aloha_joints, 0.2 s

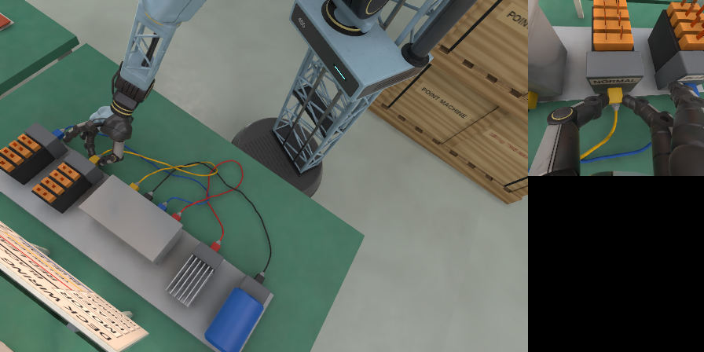R joints -5 66 -17 100 -43 -37 119, 861 -50 910, 64 19 -74, 33 -94 5, 19, tips 0 -23 175, 30 94 177, 0 20 177, -30 95 176. Torso joints 731. Base. Camera 786 493 1825, -37 -25 -90, -84 50 21
[-0.079, 1.158, -0.304, 1.747, -0.748, -0.652, 2.080, 0.13, 0.000, -0.023, 0.175, 0.030, 0.094, 0.177, 0.000, 0.020, 0.177, -0.030, 0.095, 0.176, 0.731, 0.000, 0.000, 0.000]

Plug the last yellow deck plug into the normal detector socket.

[-0.079, 1.166, -0.296, 1.721, -0.751, -0.637, 2.089, 0.03, 0.000, -0.004, 0.167, 0.030, 0.094, 0.177, 0.000, -0.010, 0.163, -0.030, 0.095, 0.176, 0.731, 0.000, 0.000, 0.001]
